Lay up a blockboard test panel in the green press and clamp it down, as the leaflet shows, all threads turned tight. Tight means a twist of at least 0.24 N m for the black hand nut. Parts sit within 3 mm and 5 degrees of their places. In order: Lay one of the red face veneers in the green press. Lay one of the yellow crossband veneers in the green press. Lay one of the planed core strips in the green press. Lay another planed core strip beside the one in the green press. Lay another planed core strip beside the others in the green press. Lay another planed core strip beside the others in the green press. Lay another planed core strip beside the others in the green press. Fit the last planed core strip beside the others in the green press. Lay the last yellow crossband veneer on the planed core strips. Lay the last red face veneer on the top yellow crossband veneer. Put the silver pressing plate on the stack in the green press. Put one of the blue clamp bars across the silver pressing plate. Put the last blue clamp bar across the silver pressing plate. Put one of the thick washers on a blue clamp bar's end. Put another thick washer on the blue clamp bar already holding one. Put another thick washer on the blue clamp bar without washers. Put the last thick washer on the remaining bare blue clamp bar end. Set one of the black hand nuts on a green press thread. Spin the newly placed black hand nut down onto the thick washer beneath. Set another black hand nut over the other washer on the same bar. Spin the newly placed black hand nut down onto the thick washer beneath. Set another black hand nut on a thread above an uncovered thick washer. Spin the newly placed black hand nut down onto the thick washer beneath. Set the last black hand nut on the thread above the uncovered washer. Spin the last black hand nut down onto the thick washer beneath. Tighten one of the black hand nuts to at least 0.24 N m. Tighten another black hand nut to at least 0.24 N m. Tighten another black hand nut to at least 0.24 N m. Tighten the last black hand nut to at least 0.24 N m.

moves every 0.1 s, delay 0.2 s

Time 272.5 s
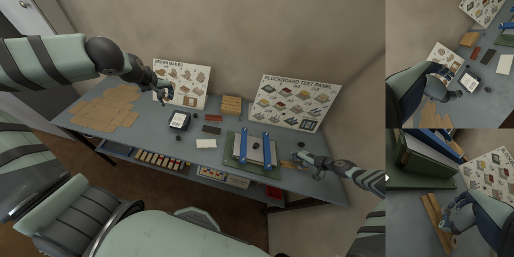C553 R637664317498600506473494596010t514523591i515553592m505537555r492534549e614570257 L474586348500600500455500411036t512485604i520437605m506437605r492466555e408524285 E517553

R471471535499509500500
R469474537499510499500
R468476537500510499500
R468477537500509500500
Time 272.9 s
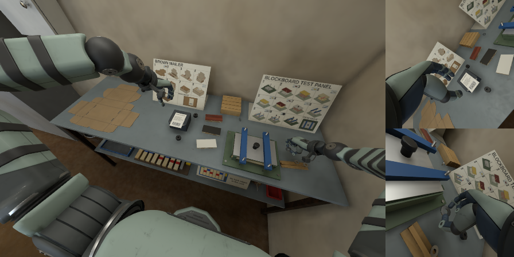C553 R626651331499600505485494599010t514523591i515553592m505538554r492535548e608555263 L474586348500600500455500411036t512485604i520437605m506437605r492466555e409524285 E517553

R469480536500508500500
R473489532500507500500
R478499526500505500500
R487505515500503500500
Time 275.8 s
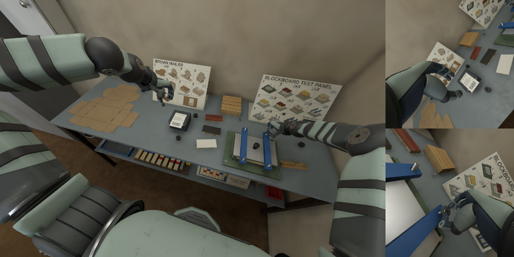C553 R607649353500600505502495600010t514523591i515553592m505538554r492535548e592553277 L474586348500600500455500411036t512485604i520437605m506437605r492466555e409524284 E517553

R500506499
R500512499t500503498i500497499
R500508499t500501500i500499500
R500502499t500499500i500501500
hold
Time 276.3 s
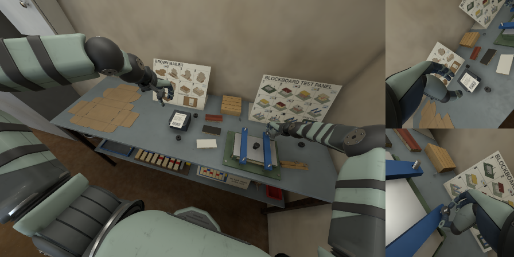C553 R608651353500600505502495600010t514523591i515553592m505538554r492535548e592555277 L474586348500600500455500411036t512485604i520437605m506437605r492466555e409524285 E517553

Rt500498500i500502500
Rt499496500i499506500m500499504r500499503
Rt499493501i499508500m500500505r500499505
Rt499496500m500500505
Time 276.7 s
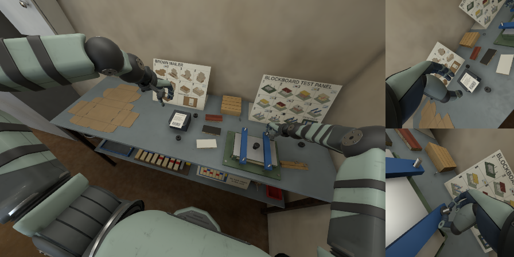C553 R608652353500600505502495600012t514522591i515554592m505538554r492535548e592556277 L474586348500600500455500411036t512485604i520437605m506437605r492466555e409524284 E517553

Rt500498499m500500504r500500504
Rm500499503
hold
Rm500500501
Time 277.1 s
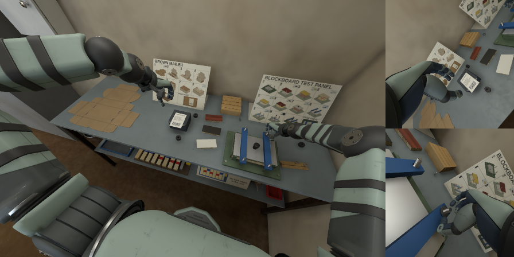C553 R608652353500600505502495600021t513516591i514562592m505537560r492534554e592556277 L474586348500600500455500411036t512485604i520437605m506437605r492466555e409524284 E517553

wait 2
R500489498500501500500
R501479497t500499500i500501499
R508479491500502500500
R517486484500505500500i500501500
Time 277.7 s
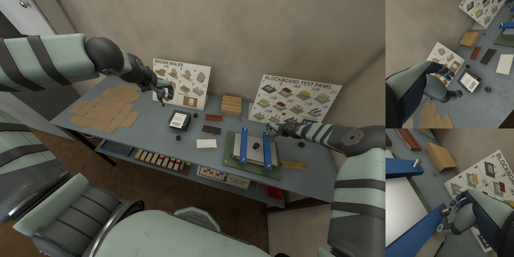C553 R608650353500600505502495600021t514516590i514562592m505537562r492534555e592554277 L474586348500600500455500411036t512485604i520437605m506437605r492466555e409524284 E517553

R527498476500507500500
R535508470500509500500
R537514468500511500500
R537516468501512500500e521509485
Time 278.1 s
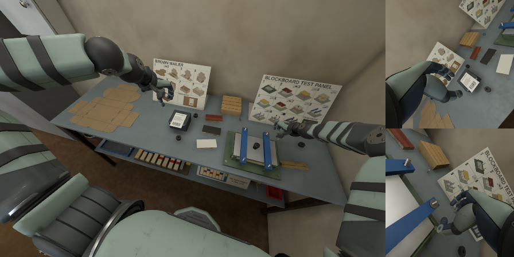C553 R615645347500600505509495599022t514515590i514564591m505537562r492534555e595548273 L474586348500600500455500411036t512485604i520437605m506437605r492466555e409524284 E517553

R536517468501512500500
R536517468500513500500
R536517468500512500500
R536517469500511500500
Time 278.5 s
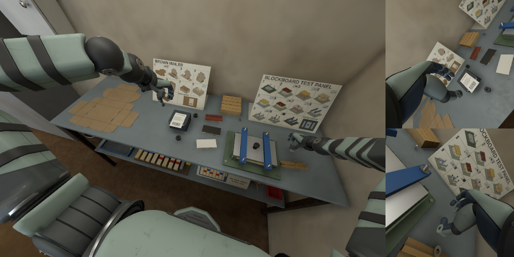C553 R631652333501600506526494596022t514515590i514564592m505537562r492534555e604551266 L474586348500600500455500411036t512485604i520437605m506437605r492466555e408524285 E517553

R533516471500510500500
R529513474500508499500
R520509481500505499500
R512505489500503500500
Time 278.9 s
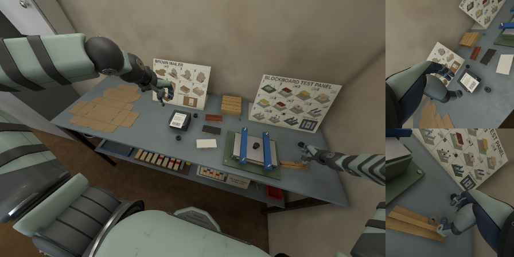C553 R647659320502600505543495590022t514515590i514564592m505537562r492534555e611557260 L474586348500600500455500411036t512485604i520437605m506437605r492466555e408524285 E517553

R506502494
R502500497
hold
hold
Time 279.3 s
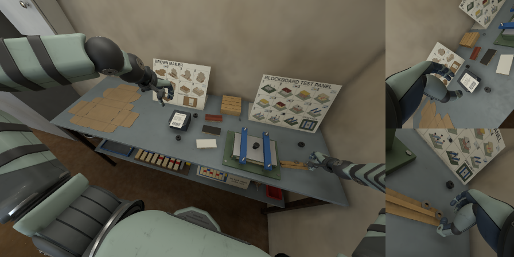C553 R654663314502600505548495588022t514515590i514564592m505537562r492534555e613560258 L474586348500600500455500411036t512485604i520437605m506437605r492466555e408524285 E517553

R499499499
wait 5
R499499500
hold
hold
hold
hold
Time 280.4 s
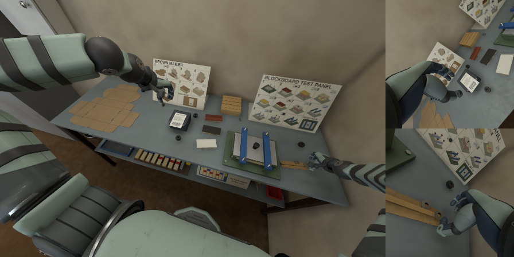C553 R654663314503600505548495588022t514515590i514564592m505537562r492534555e613560258 L474586348500600500455500411036t512485604i520437605m506437605r492466555e408524285 E517553

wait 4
R500508498
R502516498
R502518498
R500515499
R499508499
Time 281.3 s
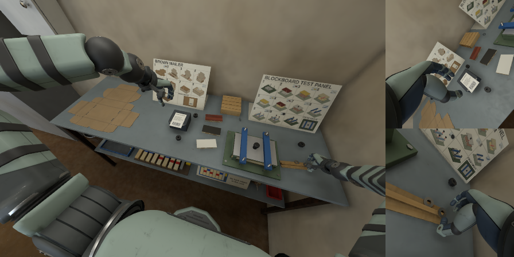C553 R655668314503600504548495588022t514515590i514564592m505537562r492534555e614564258 L474586348500600500455500411036t512485604i520437605m506437605r492466555e409524285 E517553

hold
hold
Rt500502500i500498500
Rt500505500i500495500
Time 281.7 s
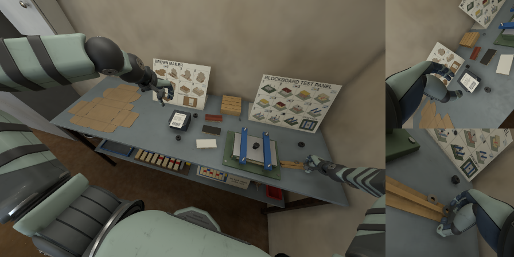C553 R655671314503600505548495588022t514515590i514564592m505537562r492534555e613568259 L474586348500600500455500411036t512485604i520437605m506437605r492466555e408524285 E517553

hold
Ri501495500
Rt501502500i501495500
Ri501495500
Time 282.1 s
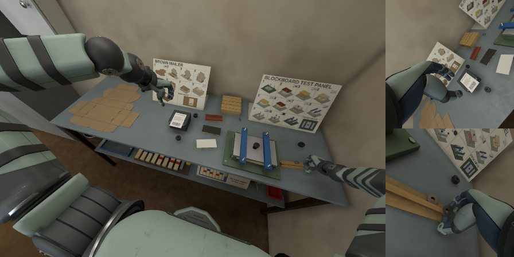C553 R655671314503600505548495588016t514519590i514559592m505537562r492534555e613568259 L474586348500600500455500411036t512485604i520437605m506437605r492466555e408524285 E517553

Rt500502500i500495500
Rt500503500i500495500
Rt500501500i500499500
Rt500502499i500498499m500500499
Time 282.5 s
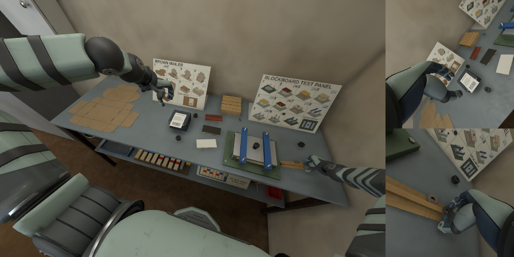C553 R655671314503600505548495588011t514522591i515553592m505537562r492534555e614568259 L474586348500600500455500411036t512485604i520437605m506437605r492466555e409524285 E517553

Rt500503499i501497498m500500497r500500497
Rt500503499
Rt500504499i501494498m500500497
Rm500500497r500500498
Rr500500498
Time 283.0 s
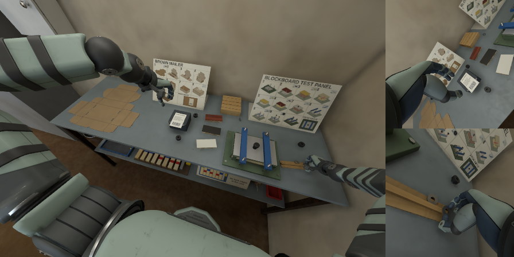C553 R655671314503600505548495588010t514523591i515554592m505537559r492534552e614568259 L474586348500600500455500411036t512485604i520437605m506437605r492466555e409524285 E517553

R499498499
R499488499m500500497r500500498
R498476499500499500500
R492466498500496500500
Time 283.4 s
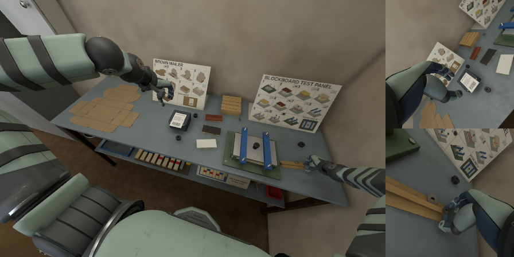C553 R655670313502600504548495588010t514523591i515553592m505537557r492534550e614568259 L474586348500600500455500411036t512485604i520437605m506437605r492466555e409524285 E517553

R483462496500494500500t500504498r500501499
R470467495500492500500
R460475494500490500500
R453483494500489500500
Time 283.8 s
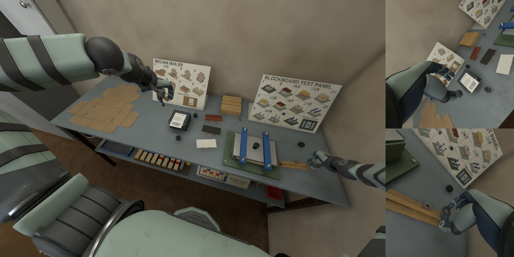C553 R650656313502600505542495591010t514523591i515553592m506537554r492535549e613554256 L474586348500600500455500411036t512485604i520437605m506437605r492466555e408524285 E517553

R450489494500489500500
R449493493500488500500
R449494493500488500500e491486501
R448493493500488500500
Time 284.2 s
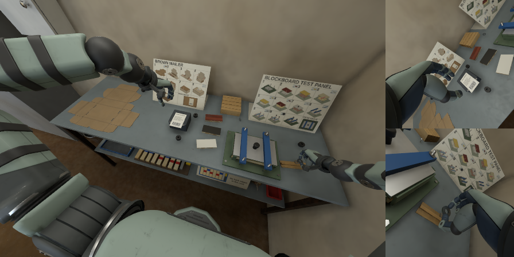C553 R629649311502600505526494596010t514523591i515553592m506537554r492535549e608541255 L474586348500600500455500411036t512485604i520437605m506437605r492466555e409524285 E517553

R449493493500489500500
R452494494500491501500
R457495495500492501500
R469496496500494500500
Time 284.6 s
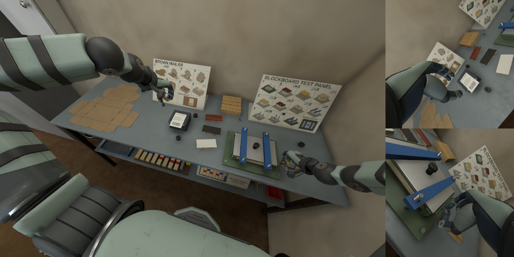C553 R606646308501600506509494599010t514523591i515553593m506537554r492535549e603535256 L474586349500600500455500411036t512485604i520437605m506437605r492466555e409524285 E517553

R482497497
R490498497
R495499498500499501500
R498499499
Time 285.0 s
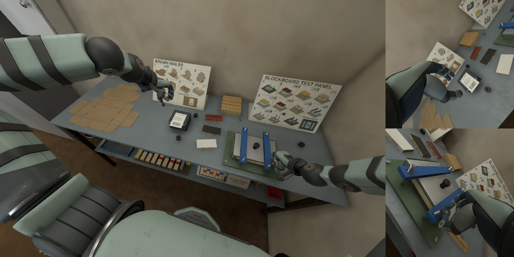C553 R594645306501600506502494600010t514523591i515553593m506537554r492535549e600532258 L474586349500600500455500411036t512485604i520437605m506437605r492466555e409524285 E517553

hold
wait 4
R501500499
hold
hold
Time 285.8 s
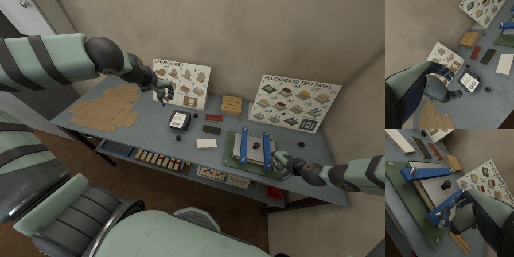C553 R593645306500600506501494600010t514523591i515553593m506537554r492535549e599531258 L474586349500600500455500411036t512485604i520437605m506437605r492466555e409524285 E517553

hold
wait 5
R499504498
R499508498
R499508498
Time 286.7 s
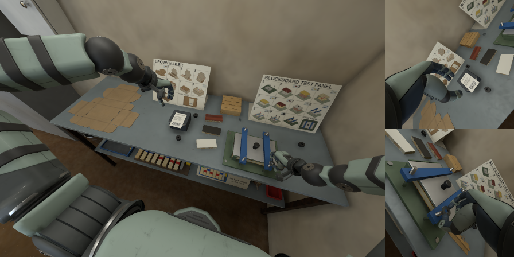C553 R594645306500600506501494600010t514523591i515553593m506537554r492535549e599532258 L474586349500600500455500411036t512485604i520437605m506437605r492466555e409524285 E517553

R500506499
R500503499
hold
hold
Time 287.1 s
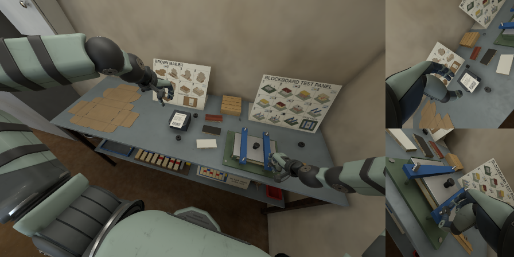C553 R593648306500600505501495600010t514523591i515553593m506537554r492535549e600535260 L474586349500600500455500411036t512485604i520437605m506437605r492466555e409524285 E517553

R500506498
R500512499t500502499i501495498
Rt500501499i500498499
R500502499t500499500i500501500
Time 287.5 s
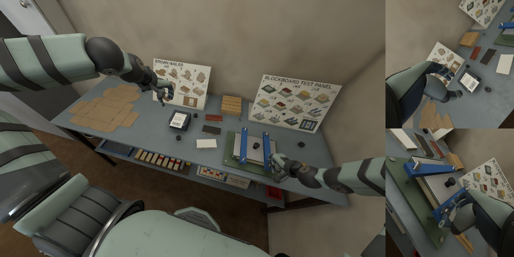C553 R594650306500600506501494600010t514523591i515553593m506537554r492535549e601536260 L474586348500600500455500411036t512485604i520437605m506437605r492466555e409524285 E517553

hold
Rt500498500i500501500
Rt499496500i499505499m500500503r500499503
Rt499493501i499508499m500500505r500499504
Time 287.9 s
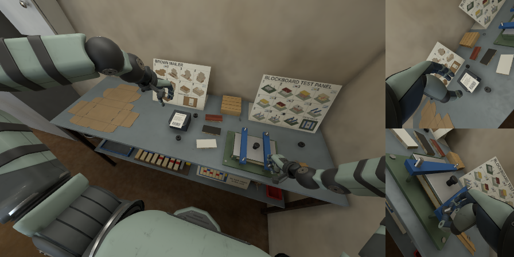C553 R593652306500600506501494600011t515522591i515554593m506537554r492535549e602538261 L474586348500600500455500411036t512485604i520437605m506437605r492466555e409524285 E517553

Rt499495500m500499506r500499505
Rt500498500m500500505r500500504
Rt500500499r500500503
hold
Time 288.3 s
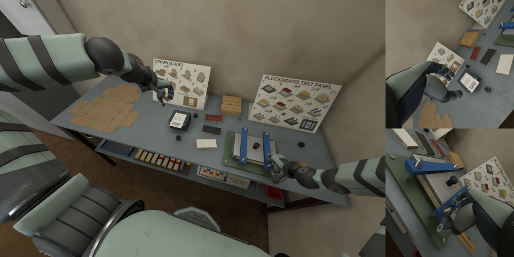C553 R594652306500600506501494600021t514516591i514562592m506536560r492534553e602538261 L474586349500600500455500411036t512485604i520437605m506437605r492466555e409524285 E517553

Rm500500501
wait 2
R500488499500501500500
R502479500500504499500t500499500i500501500
R511481501500510499500
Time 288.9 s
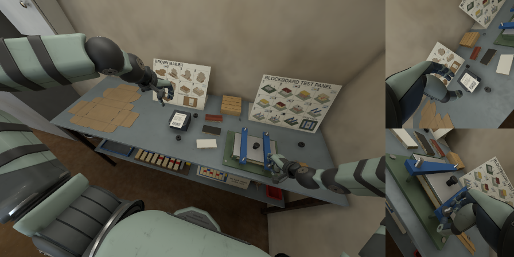C553 R593651306500600505502495600021t514516590i514562592m505536562r492534555e601538261 L474586348500600500455500411036t512485604i520437605m506437605r492466555e409524285 E517553

R522489503500517500500
R531499506500524500500
R535508508500529500500
R534512508500531500500
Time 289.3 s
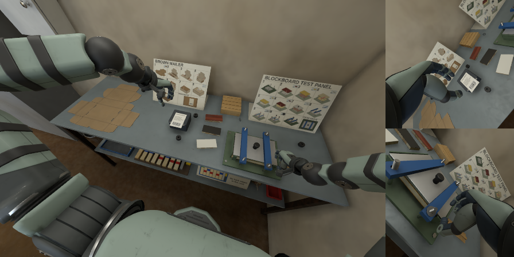C553 R601645308501600505521494598022t514515590i514563592m505536562r492534555e598531259 L474586349500600500455500411036t512485604i520437605m506437605r492466555e409524285 E517553

R532512507500532499500
R529512506500532499500
R528512506500532500500
R529512506500532500500
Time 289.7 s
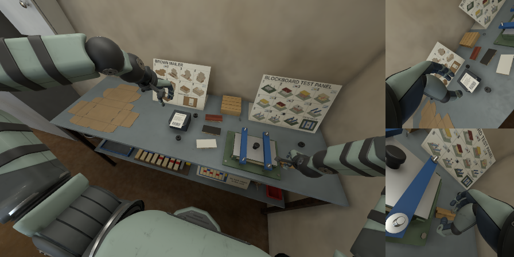C553 R614650311503600504558495581022t514515590i514563592m505536562r492534555e594535266 L474586349500600500455500411036t512485604i520437605m506437605r492466555e409524285 E517553

R529513506500532499500
R530513506501531499500
R531514507501531499500
R533514507500530500500
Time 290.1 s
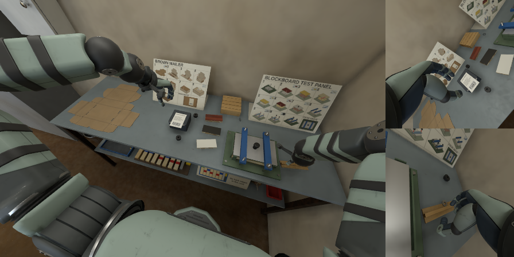C553 R628656314505600502592495539022t514515590i514563592m505536562r492534555e591545274 L474586348500600500455500411036t512485604i520437605m506437605r492466555e409524285 E517553

R532513507500526500500
R524510505501519500500
R515506503501511500500
R509503501500506499500
